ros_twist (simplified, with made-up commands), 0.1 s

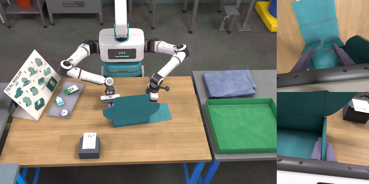R 572 -74 21, 81 9 -58, 9 -100 -3, 10. L 521 167 86, 1 -16 -99, 100 6 1, 74. Base. Camera 1662 7 1491, -67 5 -74, 6 100 2

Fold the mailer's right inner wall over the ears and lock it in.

right_twist: {linear: {x: -0.005, y: 0.008, z: 0.020}, angular: {x: 0.05, y: 0.04, z: 0.04}}
right_gripper: {position: 0.025}
left_twist: {linear: {x: 0.000, y: 0.000, z: 0.000}, angular: {x: 0.00, y: 0.00, z: 0.00}}
left_gripper: {position: 0.075}
cmd_vel: {linear: {x: 0.000, y: 0.000}, angular: {z: 0.00}}
